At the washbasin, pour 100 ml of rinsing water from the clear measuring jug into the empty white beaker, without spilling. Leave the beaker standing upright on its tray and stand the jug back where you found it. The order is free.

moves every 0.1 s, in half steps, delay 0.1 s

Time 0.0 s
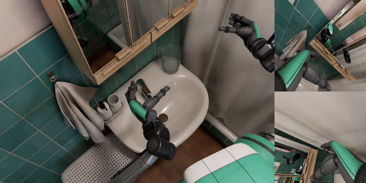C561 R571665408418508557556530577096t515488623i521606624m504606625r487607622l472604602e645723355 L497664342535521591592476470096t515512623i521394624m504394625r487393622l472396602e451700250

hold
Rt500499499i500502499
Rt500492497i500509496m500505498r500503499
Rt498485492i500518489m500512493r500509495l499505497
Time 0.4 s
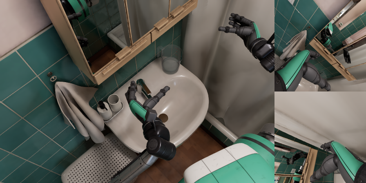C561 R571665408418508557556530577096t515488623i521606624m504606625r487607622l472604602e645723355 L497664342535521591592476470096t515512623i521394624m504394625r487393622l472396602e451700250

Rt500481488i500521486m500520487r500515490l499511492
Rt500484488i500515489m500514489r500516488l498517485
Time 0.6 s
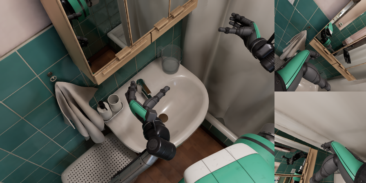C561 R571665408418508557556530577096t515480620i521614621m504612623r487610620l472606602e645723355 L497664342535521591592476470096t515512623i521394624m504394625r487393622l472396602e451700250

Rt499490491i500509492m500510492l499513488
Rt500496494m500506494r500508493
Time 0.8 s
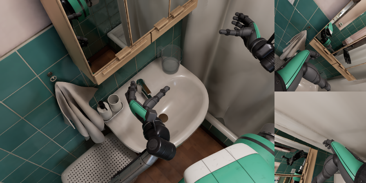C561 R571665408418508557556530577096t515468612i521626612m504624614r487621612l471615594e645723355 L497664342535521591592476470096t515512623i521394624m504394625r487393622l472396602e451700250

Rr500506495l499504495
Rl499503496
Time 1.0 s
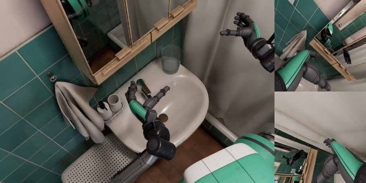C561 R571665408418508557556530577096t514464607i521629608m504628610r487627608l470622588e645723355 L497664342535521591592476470096t515512623i521394624m504394625r487393622l472396602e451700250

Ri500500499
Re490510509
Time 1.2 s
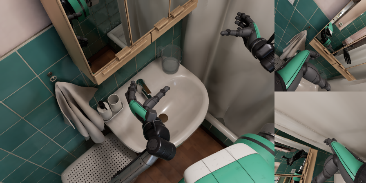C561 R571665408418508557556530577096t515464606i521630608m504630608r487630605l470622587e645723355 L497664342535521591592476470096t515512623i521394624m504394625r487393622l472396602e451700250

Re476516518
R500498500e467522525
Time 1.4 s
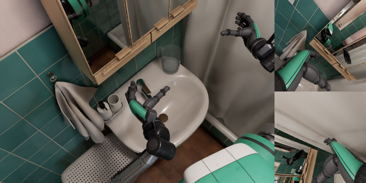C561 R571666408418508557556530577096t515464606i521630607m504630608r487631604l470623586e644724356 L497664342535521591592476470096t515512623i521394624m504394625r487393622l472396602e451700250

Re461524526
Re453526528
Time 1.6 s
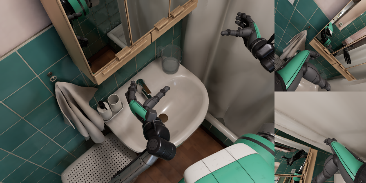C561 R571665408418508557556530577096t515464606i521630607m504630608r487631604l470623586e641726358 L497664342535521591592476470096t515512623i521394624m504394625r487393622l472396602e451700250

Re446528530
Re434532533
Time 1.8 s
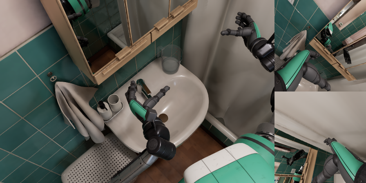C561 R571665408418508557556530577096t515464606i521630607m504630608r487631604l470623586e636729361 L497664343535521591592476470096t515512623i521394624m504394625r487393622l472396602e451700250

Re431528530
Re430524526
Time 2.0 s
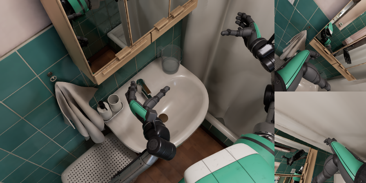C561 R571665408418508556556530577096t515464606i521630607m504630608r487631604l470623586e629732365 L497665342535521591592476470096t515512623i521394624m504394625r487393622l472396602e451700250

Re427522522
R502500500e424520519
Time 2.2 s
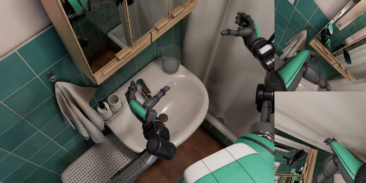C561 R571665408418508556556530577096t515464606i521630607m504630608r487631604l470623586e622735367 L497664343535521591592476470096t515512623i521394624m504394625r487393622l472396602e451700250

Rt500501501i500499501m500499501r500499501l501498502e427516514
R497518503502506500500t500504506i500495505m500495505r500495504l501497503
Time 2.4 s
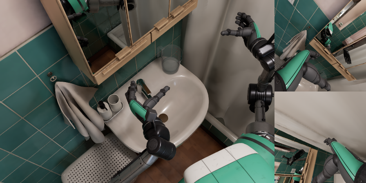C561 R571665408418508556556530577096t515464606i521630607m504630608r487631604l470623586e614737369 L497664343535521591592476470096t515512623i521394624m504394625r487393622l472396602e451700250

R490542509505514497500t500504505r500495504e513540486
R484570518506520492500i500495504m500496504r500496504l500501499e535558475
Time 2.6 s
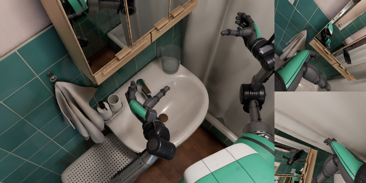C561 R571667408418508557557530577096t515465608i521628608m504629610r487629606l471620590e609739370 L497664342535521591592476470096t515512623i521394624m504394625r487393622l472396602e451700250

R479588524508526490500i500498501m500499500e531568467 L502498500
R471598526507528488500t500504502i500496502m500498501e522570466
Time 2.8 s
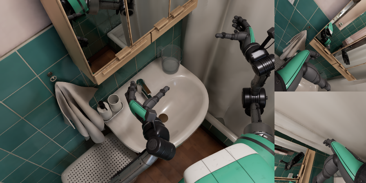C561 R569673410423509563563526573096t515468611i521625612m504626613r487626609l471618591e613745367 L497665342535521591592476470096t515512623i521394624m504394625r487393622l472396602e451700250

R465600525507528488500t500501501i500500501m500499500e522562464
R460600529505528488500t500502501i500499501m500499501e507554469
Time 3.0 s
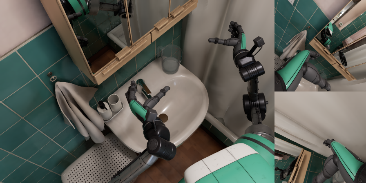C561 R567684413430510571571521567096t515469611i521623612m504625613r487625610l471620589e615752364 L497664342535521591592476470096t515512623i521394624m504394625r487393622l472396602e451700250

R458598529503528489500t500498499i500501499m500501500e500540475
R453598528499528488500t500499500m500501500e492526485
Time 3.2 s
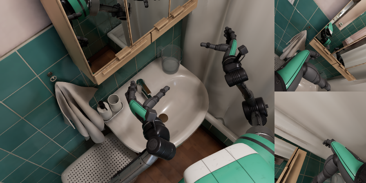C561 R563694416438511578578516560096t515470612i521623613m504624613r487625610l471620589e617758360 L497664342535521591592476470096t515512623i521394624m504394625r487393622l472396602e451700250

R449596527497528488500e480516495
R445594526493526489500e463514501
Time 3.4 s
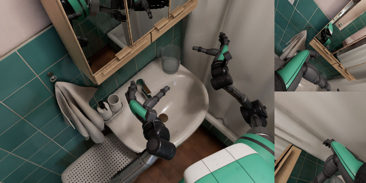C561 R559705420446513583584513552096t515469612i521623612m504625613r487625610l471620589e616761358 L497664342535521591592476470096t515512623i521394624m504394625r487393622l472396602e451700250

R440592525492526492500m500499500e447516503
R439590521490526492500e425524498
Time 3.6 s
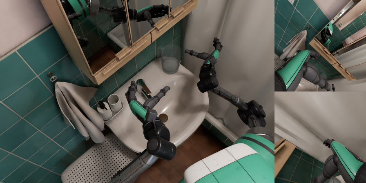C561 R554715422455517588590510543096t515469612i521623612m504625613r487625610l471620589e613763358 L497664342535521591592476470096t515512623i521394624m504394625r487393622l472396602e451700250

R437592520487528491500e403536485
R436590516483528492500e387544469
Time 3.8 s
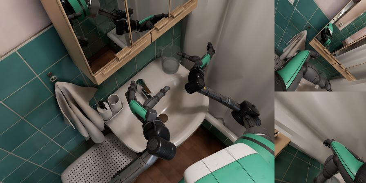C561 R548725425465521591594508534096t515469612i521623612m504624613r487625610l471620589e606765358 L497664342535521591592476470096t515512623i521394624m504394625r487393622l472396602e451700250

R435590510482528492500e377540455
R435592506480528493500e375530445
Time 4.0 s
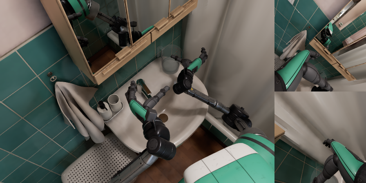C561 R542734427475527593597507524096t515469612i521623612m504624613r487625610l471620589e594769355 L497664343535521591592476470096t515512623i521394624m504394625r487393622l472396602e451700250

R435592504480530495500e382512447
R440588501482530494500e400490463
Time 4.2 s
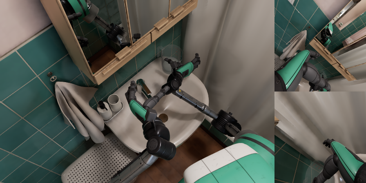C561 R535744428486534593599505513096t515469612i521623612m504624613r487625610l471620589e581773350 L497664342535521591592476470096t515512623i521394624m504394625r487393622l472396602e451700250

R448580499482528494500
R458566498484522496500
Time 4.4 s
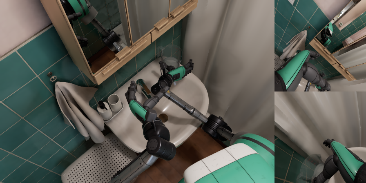C561 R529754427496540591600504502096t515469612i521623612m504624613r487625610l471620589e570772345 L497664342535521591592476470096t515512623i521394624m504394625r487393622l472396602e451700250

R467554498487518497500
R481534497491512498500
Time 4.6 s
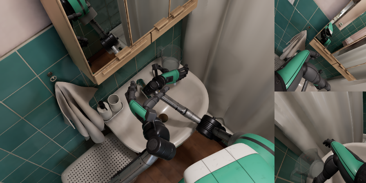C561 R525761427505545589600501493096t515469612i521623612m504624613r487625610l471620589e563769344 L497664342535521591592476470096t515512623i521394624m504394625r487393622l472396602e451700250

R493514498
hold
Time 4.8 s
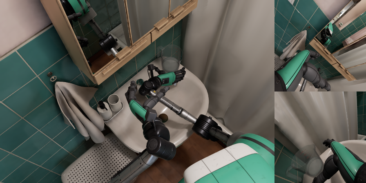C561 R523766427510548587599500488096t515469612i521623612m504624613r487625610l471620589e559766343 L497664342535521591592476470096t515512623i521394624m504394625r487393622l472396602e451700250

hold
hold
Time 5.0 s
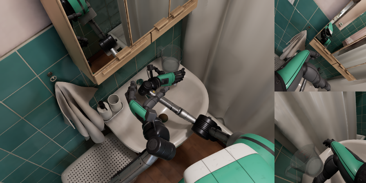C561 R523766427511548587599500488096t515469612i521623612m504624613r487625610l471620589e559766343 L497664342535521591592476470096t515512623i521394624m504394625r487393622l472396602e451700250

hold
R502508516498500500500
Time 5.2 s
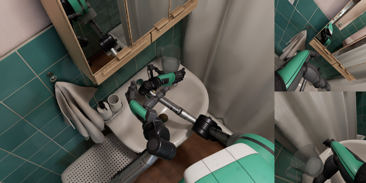C561 R523766427510548587599500488096t515469612i521623612m504624613r487625610l471620589e559766343 L497664342535521591592476470096t515512623i521394624m504394625r487393622l472396602e451700250

R506516533498502500500
R508524549498502500500
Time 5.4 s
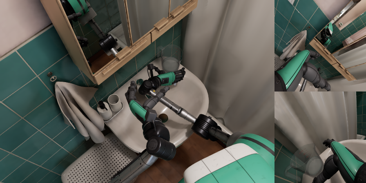C561 R523767429511549587599500488096t515469612i521623612m504624613r487625610l471620589e559766344 L497664342535521591592476470096t515512623i521394624m504394625r487393622l472396602e451700250

R510528555
R508530558
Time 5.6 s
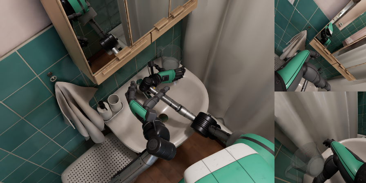C561 R524770434512549586599500487096t515469612i521623612m504624613r487625610l471620589e558763345 L497664342535521591592476470096t515512623i521394624m504394625r487393622l472396602e451700250

R507528554498500500500
R507524546
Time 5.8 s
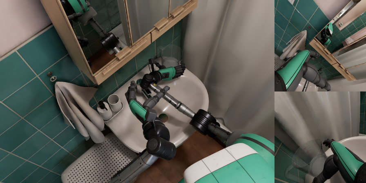C561 R525774440512550586599500487096t515469612i521623612m504624613r487625610l471620589e557760347 L497664343535521591592476470096t515512623i521394624m504394625r487393622l472396602e451700250

R505520538500500500500
R503516528
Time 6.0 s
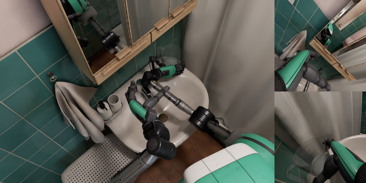C561 R526776445512550586599500486096t515469612i521624612m504624613r487625610l471620589e555755349 L497664342535521591592476470096t515512623i521394624m504394625r487393622l472396602e451700250

R501510520
hold
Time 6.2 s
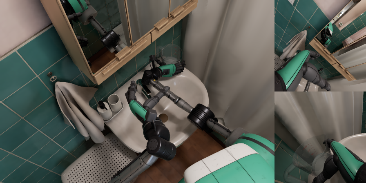C561 R526778447512550586599500486096t515469612i521624611m504624613r487625610l471620589e553751350 L497664342535521591592476470096t515512623i521394624m504394625r487393622l472396602e451700250

Ri500499501
hold
